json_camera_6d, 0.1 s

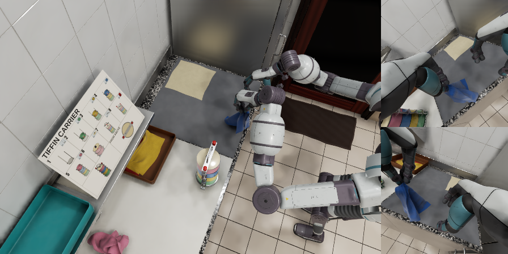R 353 -189 1664, -11 72 69, -93 -32 18, 61, tips 21 17 153, 31 99 155, 6 98 155. L 270 -94 1554, -1 51 86, 82 49 -28, 0, tips 20 -48 153, 29 -64 155, 5 -62 155. Base. Camera 1519, 0 -51 -86
{"right": {"position": [0.353, -0.189, 1.664], "rotation": [-0.350, 0.623, -0.699, -0.931, -0.316, 0.184], "gripper": 0.061, "thumb": [0.021, 0.017, 0.153], "index": [0.031, 0.099, 0.155], "middle": [0.006, 0.098, 0.155]}, "left": {"position": [0.270, -0.094, 1.554], "rotation": [0.566, -0.708, 0.422, 0.824, 0.490, -0.284], "gripper": 0.000, "thumb": [0.020, -0.048, 0.153], "index": [0.029, -0.064, 0.155], "middle": [0.005, -0.062, 0.155]}, "base": [0.000, 0.000, 0.000]}

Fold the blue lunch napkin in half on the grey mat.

{"right": {"position": [0.355, -0.167, 1.668], "rotation": [-0.402, 0.515, -0.757, -0.899, -0.380, 0.219], "gripper": 0.060, "thumb": [0.021, 0.018, 0.154], "index": [0.031, 0.099, 0.155], "middle": [0.006, 0.098, 0.155]}, "left": {"position": [0.270, -0.094, 1.554], "rotation": [0.566, -0.708, 0.422, 0.824, 0.490, -0.284], "gripper": 0.000, "thumb": [0.024, -0.072, 0.144], "index": [0.029, -0.047, 0.148], "middle": [0.007, -0.054, 0.150]}, "base": [0.000, 0.000, 0.000]}
